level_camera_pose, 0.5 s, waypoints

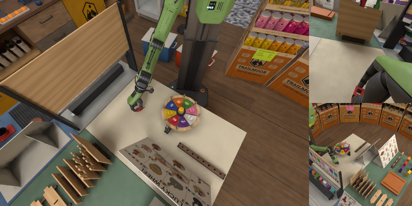R -159 795 372, 11 97 -23, -89 -1 -46, 9, tips 15 30 124, 15 62 126, 7 45 63, -10 43 56. Base. Camera 849, -6 89 46, 100 6 0
R460699343511597477411499454009t500500500i500500500m500500500r500500500 B500500500

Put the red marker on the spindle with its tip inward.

R483688326517597480426498432000t501510497i501491498r500500501
